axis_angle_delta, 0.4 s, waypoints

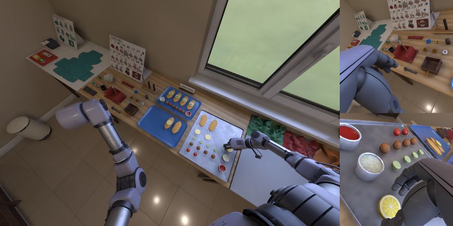R 185 -519 28, 0 0 -100, 56 83 0, 52, tips 15 12 125, 23 79 125, 5 79 126, -11 40 66, -27 38 59. L 608 166 390, 0 0 -100, -100 0 0, 96, tips 15 12 123, 26 -105 124, 5 -106 125, -16 -106 122, -40 -102 103. Base. Camera 219 -28 913, 44 -20 -88, -42 -91 0

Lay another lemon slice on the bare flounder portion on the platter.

right position: 0.0 0.0 -0.9; rotation: -0.98 0.13 -0.17 0.1; gripper: 3.9; thumb: 0.0 0.6 0.0; index: 0.0 -0.8 0.0; middle: 0.0 -0.8 0.0; ring: 0.0 0.1 0.0; little: 0.0 0.0 0.0
left position: 0.0 0.0 0.0
base: 0.0 0.0 0.0
